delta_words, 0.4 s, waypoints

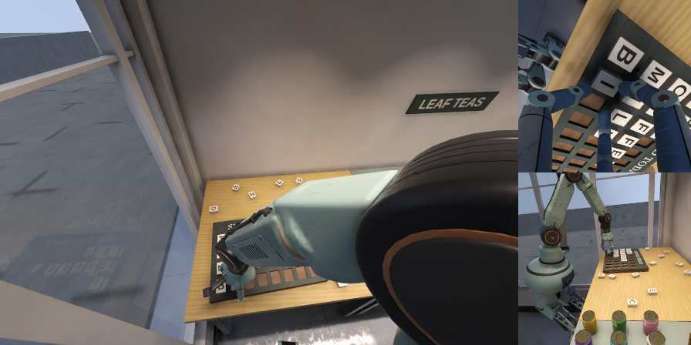R -63 614 184, -7 100 4, -17 -5 98, 41, tips 0 -28 146, 26 14 147, -24 14 146. Base. Camera 671, 0 66 75, 100 0 0

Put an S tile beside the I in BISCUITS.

R right 135 up 12 away 82 tipnear 2 cw 1 tipright 4 open 2t500499500i500501500m499501500 B500500500
